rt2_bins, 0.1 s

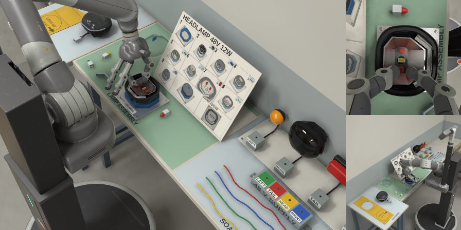R 409 113 77, -8 -33 -94, -99 9 5, 10, tips 0 -19 176, 30 124 158, 0 15 179, -30 124 158. Camera -305 -864 1322, 43 47 -77, 75 -66 1

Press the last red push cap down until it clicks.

0 126 128 128 149 124 127 253 128 130 128 128 128 128 128 126 128 128 128 128
